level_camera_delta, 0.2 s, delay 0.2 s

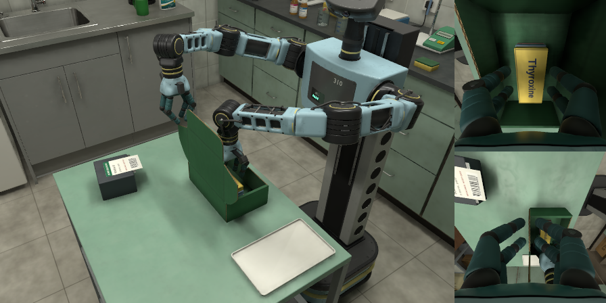R -151 627 1013, 7 99 -12, 84 1 54, 14, tips 19 -15 131, 19 15 131, -19 15 131, -19 -15 131. L 0 776 909, 0 100 0, -84 0 -54, 59, tips 19 37 131, 19 -37 131, -19 -37 131, -19 37 131. Base. Camera 850, 0 60 80, 100 0 0

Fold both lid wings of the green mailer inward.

R500500500500500500499t500500500i500500500m500500500r500500499 L528416451503500502468t500482500i500517500m500517500r500483500 B500500500
